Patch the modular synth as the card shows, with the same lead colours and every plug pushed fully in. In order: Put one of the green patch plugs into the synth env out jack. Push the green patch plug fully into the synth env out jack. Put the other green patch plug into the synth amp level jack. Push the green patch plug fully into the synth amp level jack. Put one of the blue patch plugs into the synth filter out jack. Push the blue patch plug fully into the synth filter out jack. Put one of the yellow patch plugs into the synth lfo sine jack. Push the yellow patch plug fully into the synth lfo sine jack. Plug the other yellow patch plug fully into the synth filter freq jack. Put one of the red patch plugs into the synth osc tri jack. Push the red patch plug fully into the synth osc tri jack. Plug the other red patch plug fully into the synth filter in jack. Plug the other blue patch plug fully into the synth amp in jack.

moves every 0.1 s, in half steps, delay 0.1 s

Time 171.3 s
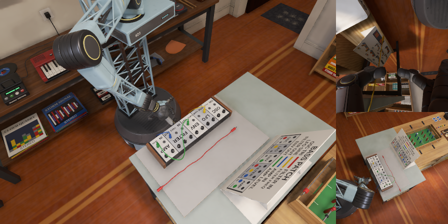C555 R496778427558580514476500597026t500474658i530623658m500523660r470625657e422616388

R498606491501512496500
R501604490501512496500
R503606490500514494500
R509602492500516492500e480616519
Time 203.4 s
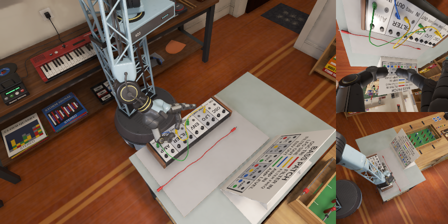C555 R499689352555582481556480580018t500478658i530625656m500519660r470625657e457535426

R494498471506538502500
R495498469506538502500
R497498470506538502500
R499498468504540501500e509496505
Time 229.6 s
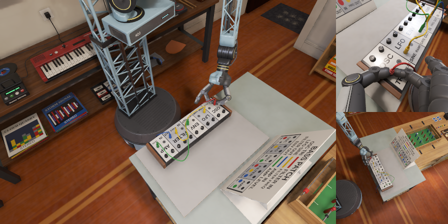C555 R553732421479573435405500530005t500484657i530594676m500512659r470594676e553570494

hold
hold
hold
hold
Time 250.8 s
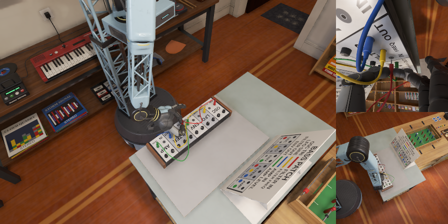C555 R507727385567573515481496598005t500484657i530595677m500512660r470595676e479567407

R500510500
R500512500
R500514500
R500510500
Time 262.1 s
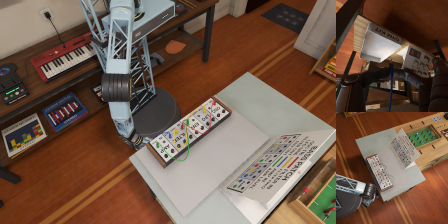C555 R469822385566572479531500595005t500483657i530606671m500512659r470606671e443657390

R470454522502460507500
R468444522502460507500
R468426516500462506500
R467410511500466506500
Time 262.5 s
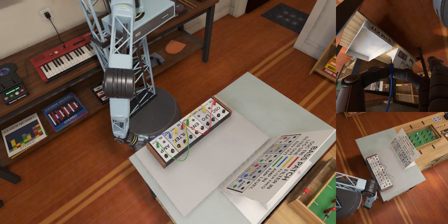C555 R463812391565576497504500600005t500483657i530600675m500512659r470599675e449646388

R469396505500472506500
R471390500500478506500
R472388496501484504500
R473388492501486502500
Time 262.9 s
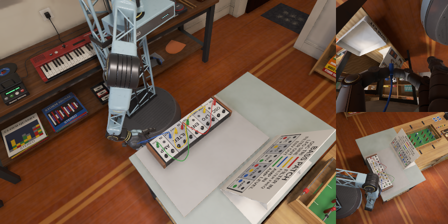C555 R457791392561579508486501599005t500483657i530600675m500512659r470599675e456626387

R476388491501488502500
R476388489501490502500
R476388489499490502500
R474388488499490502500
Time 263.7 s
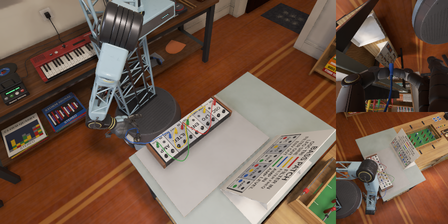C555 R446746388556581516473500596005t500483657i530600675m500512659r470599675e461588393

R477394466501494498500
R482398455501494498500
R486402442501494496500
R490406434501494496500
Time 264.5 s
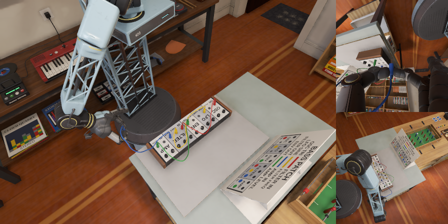C555 R440707366557579521466500594005t500484657i530600675m500512659r470599675e461567402

R537436440502500492500
R562452466503506490500
R587470503504510493500
R599482534504514495500
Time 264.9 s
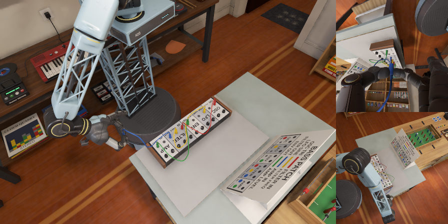C555 R449695356561576522467499594005t500484657i530600675m500512659r470599675e464563405

R602490551503516497500
R599490554503514497500
R599492553503514497500
R597502546503512497500
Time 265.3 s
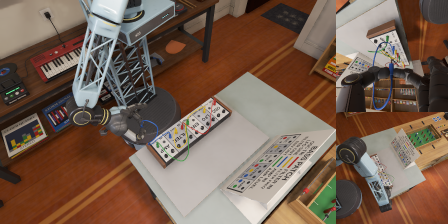C555 R469692365565574517477498597005t500484657i530600675m500512659r470599675e473554414

R576536525502508499500
R548574500
R525600487e518580453
R512602487
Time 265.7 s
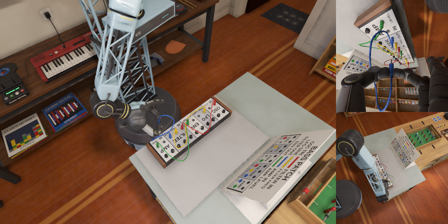C555 R484702369567573515482497598005t500484657i530600675m500512659r470599675e479560411

R506588495
R503572497
R501556498
R501540498t500516491m500473483
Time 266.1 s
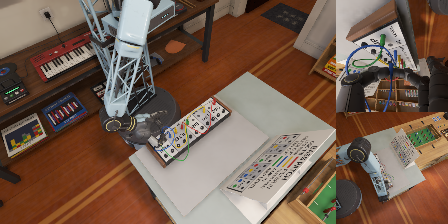C555 R485719367567573515481496598005t500484657i530600675m500512659r470599675e480573404

R498526499
R498518499
hold
hold
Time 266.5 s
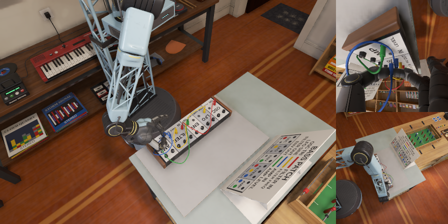C555 R485724367567573515481497598005t500483657i530600675m500511659r470599675e480576402

hold
R499500502
hold
hold
R500506500
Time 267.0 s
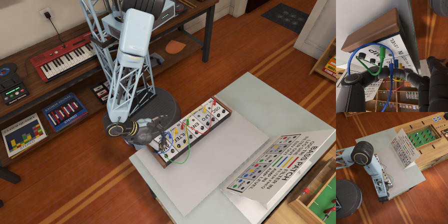C555 R485725367567573515481497598005t500483657i530600675m500511659r470599675e480576402

R501512498
R501514498
R500510500
R500508500
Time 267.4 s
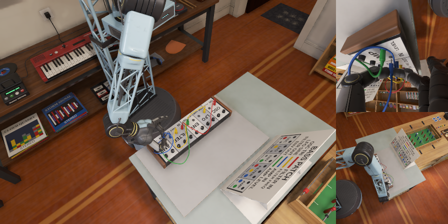C555 R485727367567573515481497598005t500483657i530600675m500511659r470599675e480578402

R502510501
R502514501
R499514502
R499510502
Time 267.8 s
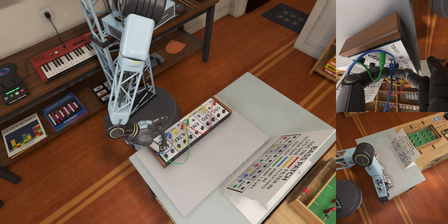C555 R485729367567573515482497598005t500483657i530600675m500511659r470599675e479580401

hold
hold
hold
R500506500
R500510500
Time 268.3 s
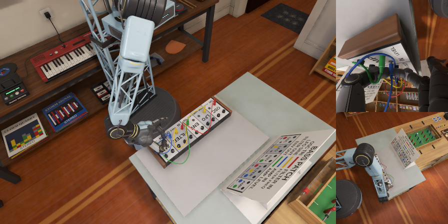C555 R485729367567573515482497598005t500483657i530600675m500511659r470599675e479580401

R500514500
R499516502
R501518502
R501520502502498501500
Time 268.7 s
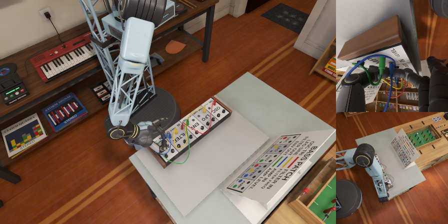C555 R485730367567573515482497598005t500483656i530600675m500511659r470599675e479581400

R499520502
R499520502
hold
hold
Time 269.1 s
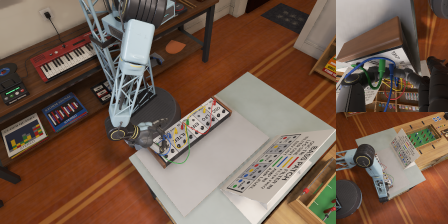C555 R485732367566573515481497598005t500484656i530600675m500512659r470599675e479582400

R499512502
R499506502
R501504502
hold
hold
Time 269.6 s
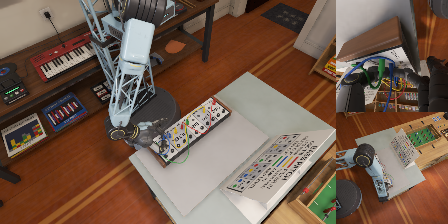C555 R485731367566573516481497598005t500483656i530600675m500511659r470599675e479582400

Rt500514493i500502499m500477486r500502498
Rt500501501i500512493m500495499r500512493
Rt500484508i500515491m500520509r500516490
Rt500477509i500520485m500529510r500516489
Rt500474508m500532509r500513490
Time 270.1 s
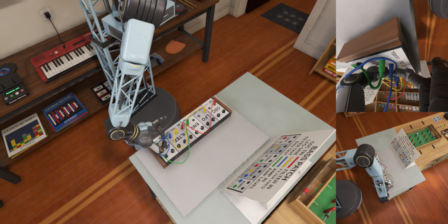C555 R485732367566573516481496598028t500473662i530614666m500524665r470613666e479582400

Rt500478504m500526505r500511491
Rt500481502i500505495m500520502
Rm500514501
Rt500491500
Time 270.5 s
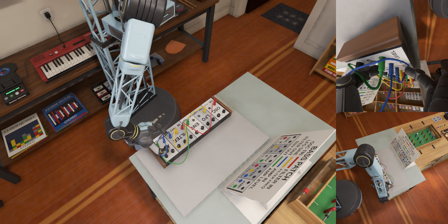C555 R485731367567573515481497598067t500456665i530624657m500546669r470624658e479582400

R500506500t500495498m500507501
Rt500499497m500505501
R499504502t500501497m500503501
Rt500501499m500502501
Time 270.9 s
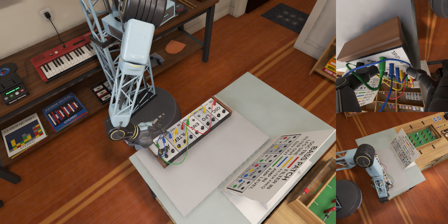C555 R485731367567573516481497598070t500454662i530624657m500547669r470624657e479582400

Rt500501501m500501501
R499490502t500502503m500500501
R496474501t500503504m500499501
R492454500t500503504m500499501
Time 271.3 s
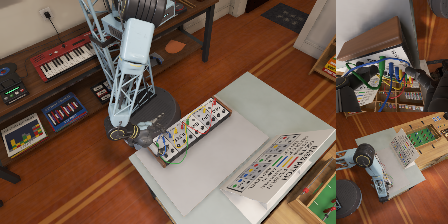C555 R485729367566573516481496598066t500456664i530624657m500545670r470624657e479580401

R484440497m500498501
R476432497m500497500
R464428494m500497499
R454426493501500498500m500497499
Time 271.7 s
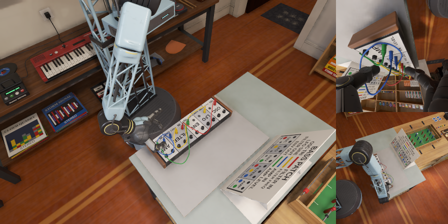C555 R480716366566573516481496598062t500457667i530624657m500542670r470624657e477570405

R443428489m500498499
R431430488
R425430486
R422430487
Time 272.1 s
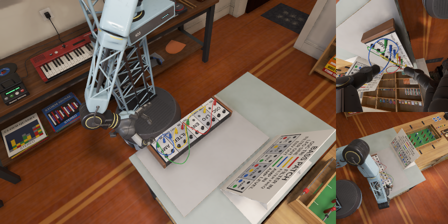C555 R467701364567573515481496598060t500458667i530624657m500541669r470624657e470561407

R427430486
R434436489e472476510
R448444491
R462456495
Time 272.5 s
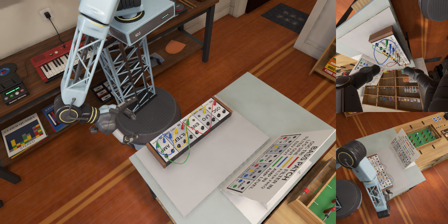C555 R453688362567573516481496598060t500458667i530624656m500541669r470624657e464556410

R472466496
R480476496
R489486497
R494492498
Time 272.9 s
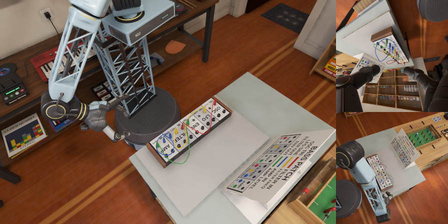C555 R449682361567573516481496598060t500458667i530624656m500541669r470624657e461553411

hold
hold
hold
hold
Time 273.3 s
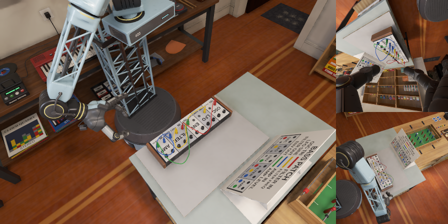C555 R448682361567573516481496598060t500458667i530624656m500541669r470624657e461553411

hold
hold
hold
hold
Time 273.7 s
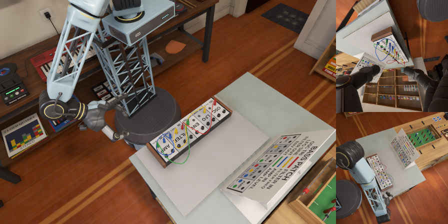C555 R448682361567573516481496598060t500458667i530624656m500541669r470624657e461553411

hold
hold
hold
hold
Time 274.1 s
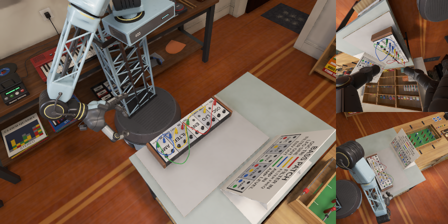C555 R448682361567573516481496598060t500458667i530624656m500541669r470624657e461553411

done
